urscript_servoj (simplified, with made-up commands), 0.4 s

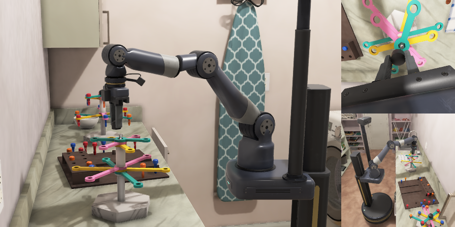R joints -30 52 26 0 103 1, 580 305 304, 0 0 -100, -49 87 0, 31. Torso joints 594. Base. Camera 400 1821 633, 0 -98 -19, -100 0 0
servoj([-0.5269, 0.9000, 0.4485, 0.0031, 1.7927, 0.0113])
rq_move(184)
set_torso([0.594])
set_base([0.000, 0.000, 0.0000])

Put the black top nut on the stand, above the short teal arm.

servoj([-0.5481, 0.9387, 0.3933, 0.0100, 1.8033, -0.0016])
rq_move(254)
set_base([0.000, 0.000, -0.0001])
